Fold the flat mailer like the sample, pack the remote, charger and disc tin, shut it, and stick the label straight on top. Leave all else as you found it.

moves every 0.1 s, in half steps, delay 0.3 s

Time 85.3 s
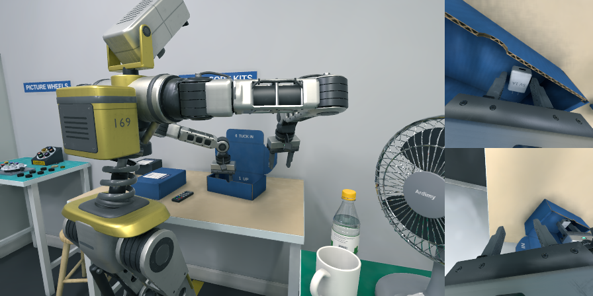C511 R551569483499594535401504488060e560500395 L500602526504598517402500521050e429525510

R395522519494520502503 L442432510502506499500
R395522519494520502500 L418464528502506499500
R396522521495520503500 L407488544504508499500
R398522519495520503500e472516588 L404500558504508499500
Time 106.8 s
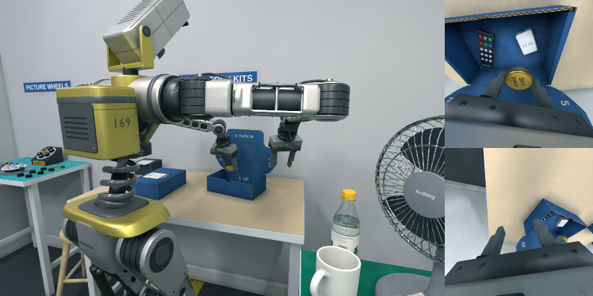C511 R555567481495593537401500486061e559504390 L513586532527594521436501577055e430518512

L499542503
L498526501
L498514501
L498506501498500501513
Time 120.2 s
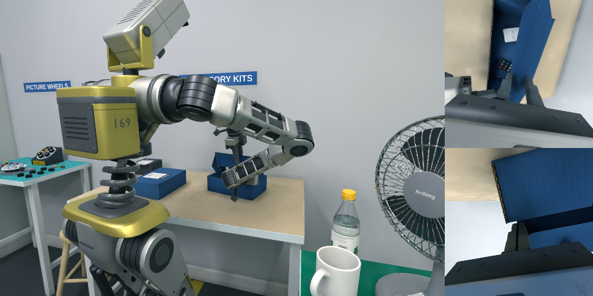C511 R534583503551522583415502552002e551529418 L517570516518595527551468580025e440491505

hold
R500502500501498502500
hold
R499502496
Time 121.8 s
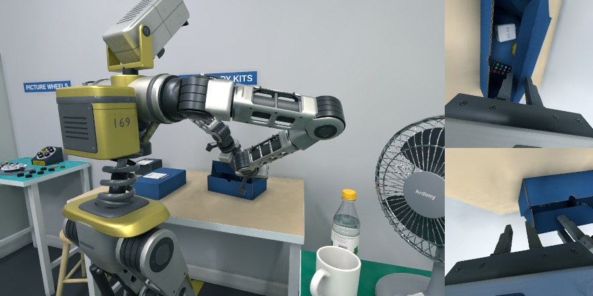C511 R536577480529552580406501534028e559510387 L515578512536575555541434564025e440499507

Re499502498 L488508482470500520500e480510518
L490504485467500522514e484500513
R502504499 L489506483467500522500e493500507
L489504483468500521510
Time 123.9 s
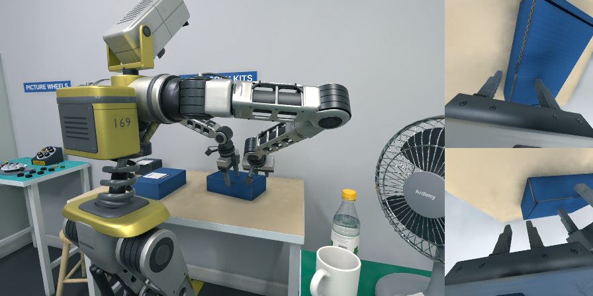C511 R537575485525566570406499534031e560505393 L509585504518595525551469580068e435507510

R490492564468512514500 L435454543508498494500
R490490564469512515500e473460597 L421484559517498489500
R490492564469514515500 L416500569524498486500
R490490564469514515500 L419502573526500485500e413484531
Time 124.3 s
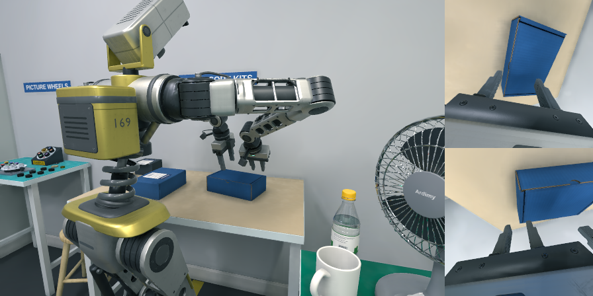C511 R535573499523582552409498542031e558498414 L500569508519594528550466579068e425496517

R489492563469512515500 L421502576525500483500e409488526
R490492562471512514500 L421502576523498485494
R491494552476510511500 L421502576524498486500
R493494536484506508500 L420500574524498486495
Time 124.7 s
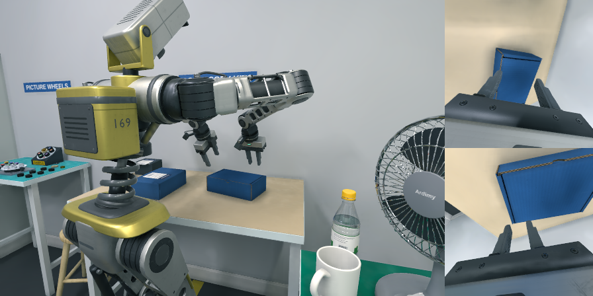C511 R533570513517594530414499551031e549493433 L483569524529585545545447572068e406493524

R498498518492504506500 L418500571526498485500
L415502568525500483495
L414502562525500483500e386538484
Re502504499 L411500558526498485495e384542473
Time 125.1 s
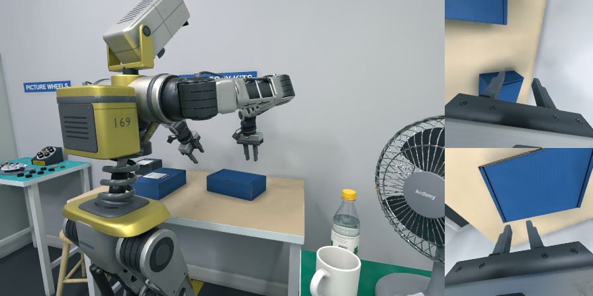C511 R532569521511598517416500555031e542495444 L466569540537572559537430561057e385495526

L407500552526498485500e380546459
L402500548526500485495
L399500540525500483500
L398500534525498483495
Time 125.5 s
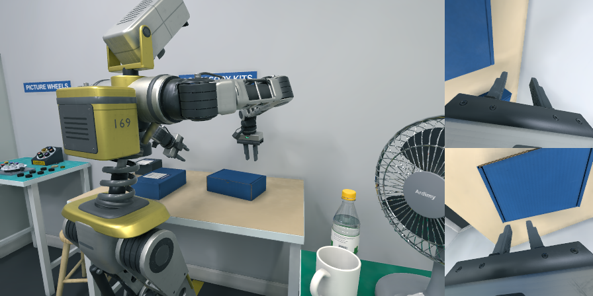C511 R532569521512598517417500555031e542496444 L447569552544555571528416547047e360504521

L398500527525498483500
L396500521526498485495
L395500514526500485500
L393500508526500485500
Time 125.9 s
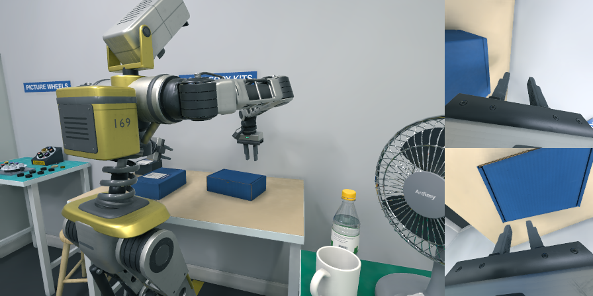C511 R532569521512598517417500555031e542496444 L425570559548536580517407532037e340508508

L393502506524500486500
L395504504523498485500
L395508504517500489500
L398516502510500493497
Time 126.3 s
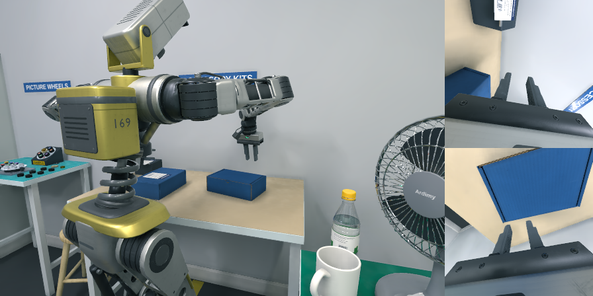C511 R532569521512598517417500555031e542496444 L405570561550518585508402516032e331508499

L411536503
L432556509
L470570534e535544539
L504568557500500500500e551560548
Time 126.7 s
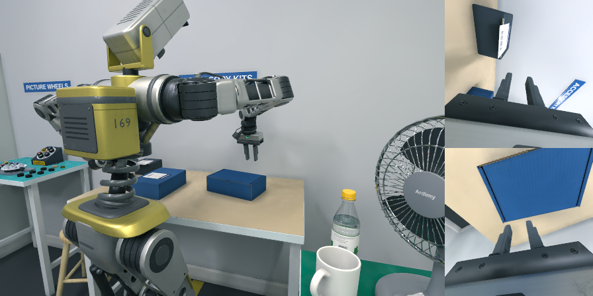C511 R532569521512598517417500555031e542496444 L381574562551505586501400505029e327507493

L521548561
R500500500 L520526552
L511510531
hold
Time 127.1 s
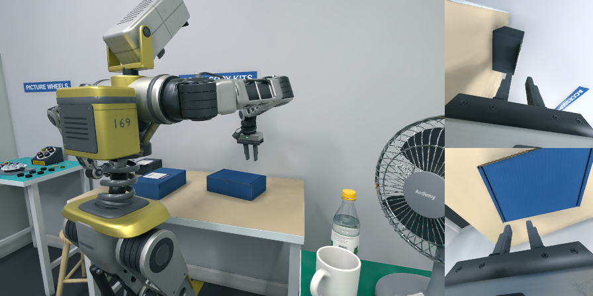C511 R532569521512598517417500555031e542496444 L378587572551505586501400505029e336517502

hold
hold
L505498518500498500500
L509496535
L510496534500498500500
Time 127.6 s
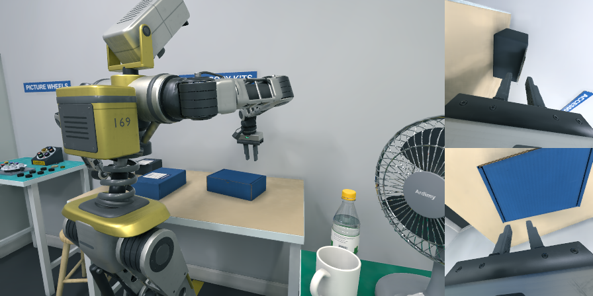C511 R532569521512598517417500555031e542496444 L380588575551505586501400505029e338519503

L505500523
L503500512
hold
hold
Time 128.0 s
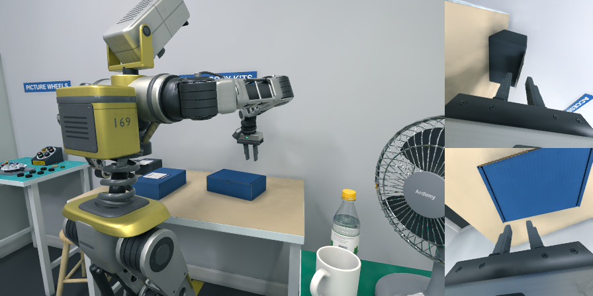C511 R532569521512598517417500555031e542496444 L381588581550505587501400505029e340520505

L500500500500500500471
hold
hold
hold
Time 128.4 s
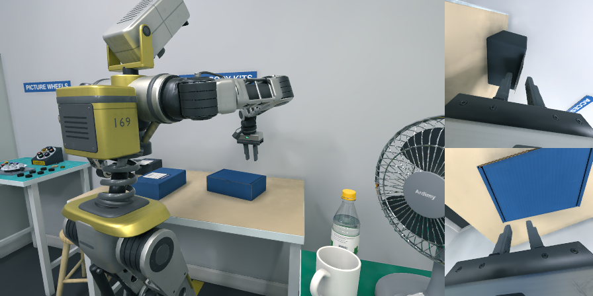C511 R532569521512598517417500555031e542496444 L382588582550505587501400505029e341520505

hold
hold
L499494498503500501500
L499482496506500498500
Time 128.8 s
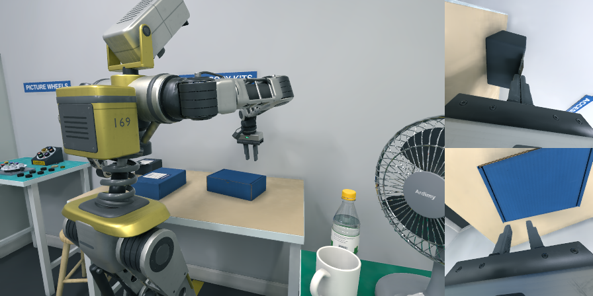C511 R532569521512598517417500555031e542496444 L381587582550505587501400505000e341520505

L498462494509500496500
L500446493509502496500
L515430490504508499500
L536422481500516500500
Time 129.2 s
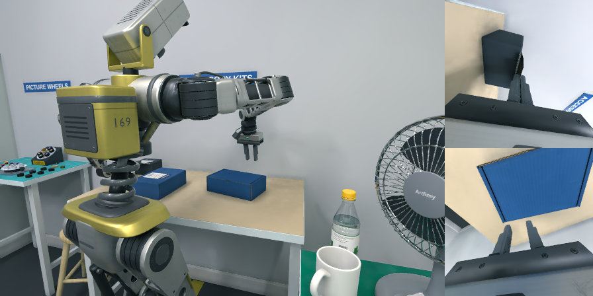C511 R532569521512598517417500555031e542496444 L381584582550501587500400501000e339519504

L560428468500520500500
L581444456500522500500
L595460452498522501500
L598468449498522501500
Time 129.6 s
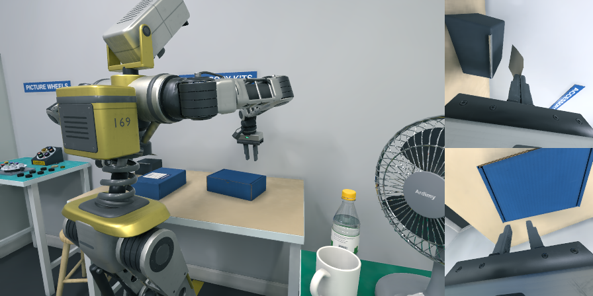C511 R532569521512598517417500555031e542496444 L388569578558499582500400499000e332510499

L599478447500520500500
L599484447500518500500
L602488447498516501500
L602492447498516501500e527510530
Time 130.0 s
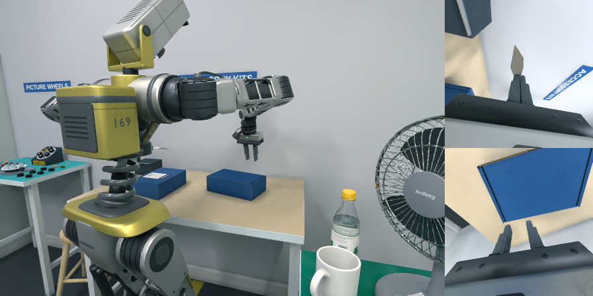C511 R532569521512598517417500555031e542496444 L409562567569500572500400500000e331509498

L599494447500514500500
L598494450500512500500
L599498447498508501500
L599500447498506501500
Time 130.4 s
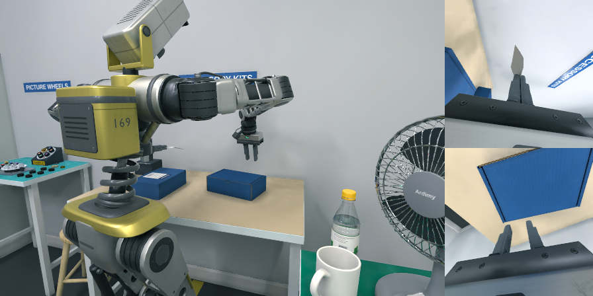C511 R532569521512598517417500555031e542496444 L430559556577501564501400500000e336511504

L598500449498506501500e565528541
L598502450e575530541
L597504448e583534539
L597506448498500501500e587540531
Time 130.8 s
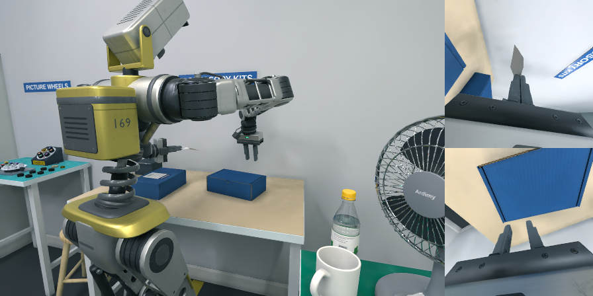C511 R532569521512598517417500555031e542496444 L451559545580502560501400502000e348517512

L596506449498498501500e596538525
L596508449498496501500
L594512450498494501500
L595516452498492501500
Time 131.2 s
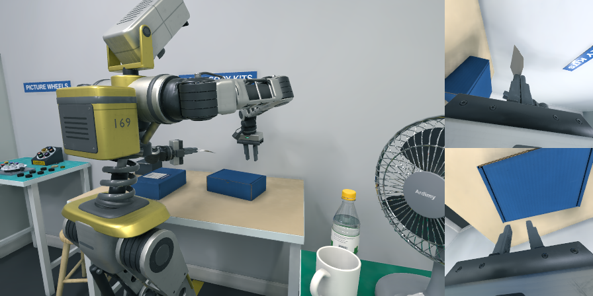C511 R532569521512598517417500555031e542496444 L472560534580503560502400503000e367525519

L592520451500492500500e613546486
L592528451500492500500e611542475
L587540454498492501500e603546461
L578550458498490501500e592548451
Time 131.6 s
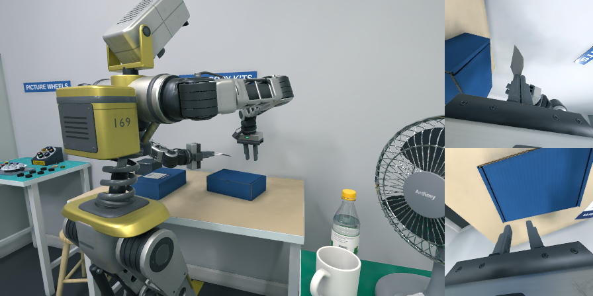C511 R532569521512598517417500555031e542496444 L492564523577504564502400503000e390536518

L552554470498492501500e566540454
L528548484498494501500e537528466
L508530494
hold
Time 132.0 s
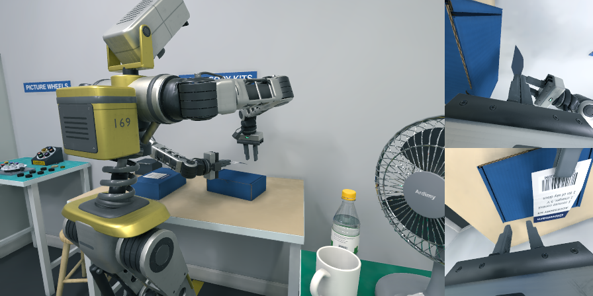C511 R532569521512598517417500555031e542496444 L508573515572505569503400504000e409545509

hold
hold
R485504510 L498512501493500504500
R468512521 L499526498488500508500
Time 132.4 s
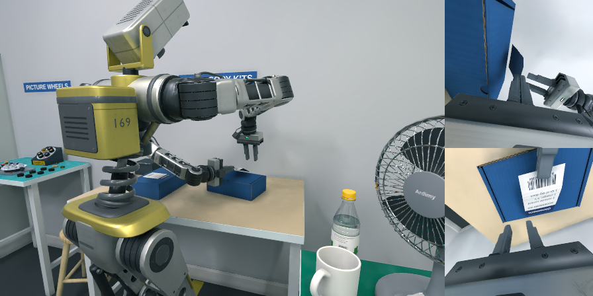C511 R532569521512598517417500555031e542496444 L509577514571505570503400505000e411547507

R458522530 L498530497487500509500
R458532535 L497528495488502508500
R464546533e460526538 L498522497492500506500
R475554528 L499514498497500502500
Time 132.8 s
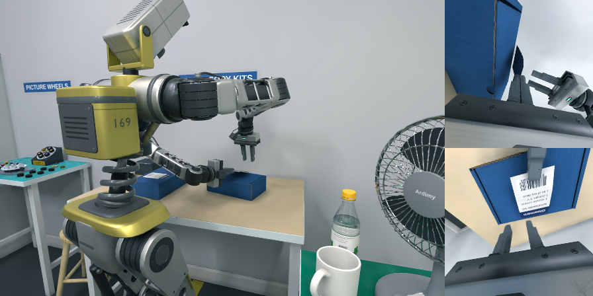C511 R526572525512598517417500555031e538498449 L509581514571513569507401511000e410548506

R489552519 L501506497
R498544511
R501532504
R498524501
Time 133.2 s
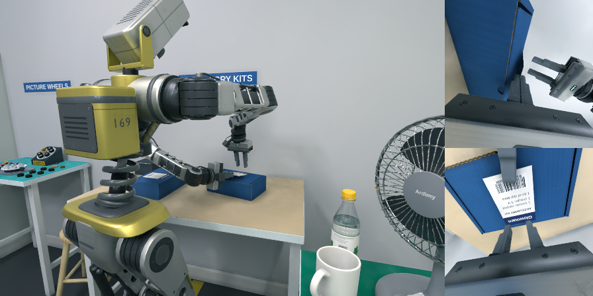C511 R521582531512598517417500555031e531504455 L509585513571517568509402515000e410548506

R500516500
R500512500 L500500500500500500512
R502512499
hold
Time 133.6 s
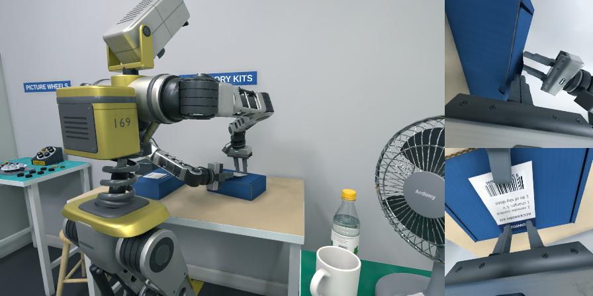C511 R521587531512598517417500555031e529508456 L509585513571517568509402515000e410548506

hold
hold
L496496493
L490492485
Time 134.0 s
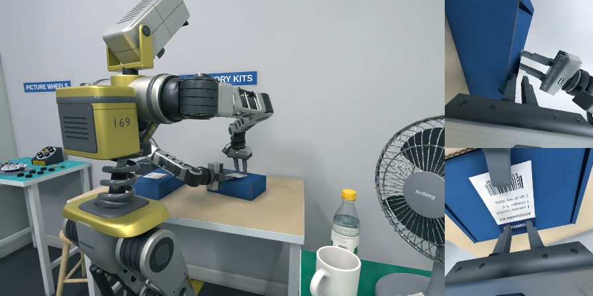C511 R521588531511598517417500555031e529508456 L509585513571517568509402514012e410548506

L479492468500500500503
L466498455500500500520e486508497
L451506465e473506503
L438516490500500500508
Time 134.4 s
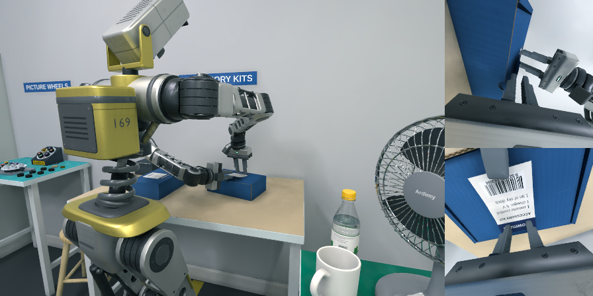C511 R521588531511598517417500555031e529508456 L506583509571517568509402514015e409549506

L455520522
L480524542
R494508492 L496516534
R487508480 L500506514
